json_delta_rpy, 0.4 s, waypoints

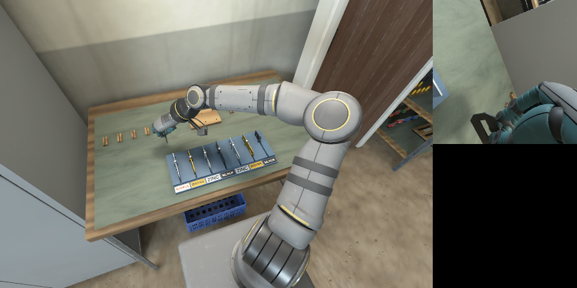R 502 147 88, 40 7 -91, -1 100 7, 0, tips 13 34 104, 20 44 105, 6 45 105. Base. Camera 11 134 623, 58 -20 -79, -32 -95 0

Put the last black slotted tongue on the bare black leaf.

{"arm": {"position": {"x": -65.8, "y": -150.1, "z": 1.2}, "rotation": {"roll": -0.1, "pitch": 0.3, "yaw": 0.1}, "thumb": {"thumb_x": 1.1, "thumb_y": 9.5, "thumb_z": -3.8}, "index": {"index_x": -1.1, "index_y": -4.7, "index_z": -1.7}, "middle": {"middle_x": -0.5, "middle_y": -4.4, "middle_z": -2.0}}, "base": {"forward": 0.0, "left": 0.1, "turn_left": 0.0}}
